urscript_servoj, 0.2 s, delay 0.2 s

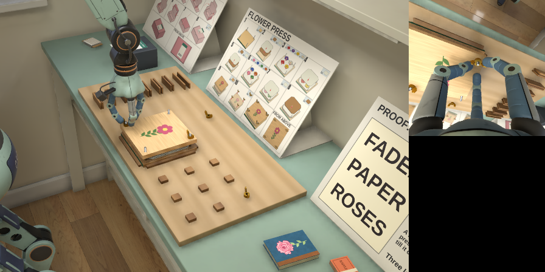R joints -1 25 123 0 25 -89, 387 7 878, 0 0 -100, 1 100 0, 23, tips 0 -17 146, 23 8 148, -15 9 147. Torso joints 283. Base. Camera 161 -1090 1632, 31 75 -59, 93 -36 3
servoj([-0.0137, 0.4280, 2.1501, 0.0073, 0.4322, -1.5576])
rq_move(213)
set_thumb([0.000, -0.017, 0.146])
set_index([0.023, 0.008, 0.148])
set_middle([-0.015, 0.009, 0.147])
set_torso([0.283])
set_base([0.000, 0.000, 0.0000])

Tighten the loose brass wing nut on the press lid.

servoj([-0.0160, 0.4269, 2.1526, 0.0071, 0.4313, -1.6290])
rq_move(242)
set_thumb([0.000, -0.018, 0.146])
set_index([0.007, 0.010, 0.144])
set_middle([-0.016, 0.008, 0.147])
set_base([0.000, 0.000, 0.0001])
